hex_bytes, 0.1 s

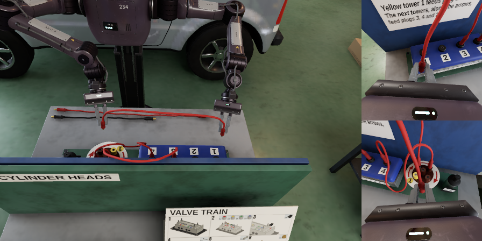R -250 795 601, 17 68 -72, -94 -10 -32, 15. L 248 805 601, -12 67 -73, -97 9 24, 15. Base. Camera 1001, 7 78 62, 100 -8 0

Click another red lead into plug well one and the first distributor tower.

8777B68BD7E186D872FF288A8168DB82385B789FF2800800800
